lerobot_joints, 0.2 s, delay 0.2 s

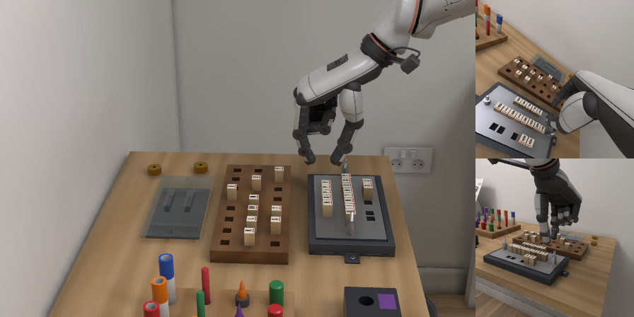R joints 73 2 113 27 54 -89, 328 -451 92, 2 -1 -100, 93 -38 2, 10, tips 21 45 176, 22 90 179, 10 61 98, -14 57 86, -31 57 79. Torso joints 365. Base. Camera 781 586 642, -25 -86 -44, -96 28 -2
{"j1.pos": 72.5, "j2.pos": 1.7, "j3.pos": 113.2, "j4.pos": 26.5, "j5.pos": 54.4, "j6.pos": -88.8, "grip.pos": 7, "thumb_x.pos": 21.3, "thumb_y.pos": 44.6, "thumb_z.pos": 176.4, "index_x.pos": 21.7, "index_y.pos": 90.1, "index_z.pos": 178.6, "middle_x.pos": 9.5, "middle_y.pos": 61.3, "middle_z.pos": 98.2, "ring_x.pos": -13.8, "ring_y.pos": 57.3, "ring_z.pos": 86.0, "little_x.pos": -30.8, "little_y.pos": 56.9, "little_z.pos": 78.9, "t1.pos": 364.9, "forward.pos": 0.0, "left.pos": 0.0, "turn_left.pos": 0.0}

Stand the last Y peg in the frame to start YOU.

{"j1.pos": 68.7, "j2.pos": 12.0, "j3.pos": 103.2, "j4.pos": 29.3, "j5.pos": 50.4, "j6.pos": -86.3, "grip.pos": 7, "thumb_x.pos": 21.4, "thumb_y.pos": 44.2, "thumb_z.pos": 176.4, "index_x.pos": 21.6, "index_y.pos": 89.1, "index_z.pos": 178.5, "middle_x.pos": 8.9, "middle_y.pos": 61.4, "middle_z.pos": 103.4, "ring_x.pos": -13.8, "ring_y.pos": 57.6, "ring_z.pos": 92.6, "little_x.pos": -30.3, "little_y.pos": 56.1, "little_z.pos": 83.7, "t1.pos": 364.9, "forward.pos": 0.0, "left.pos": 0.0, "turn_left.pos": 0.0}
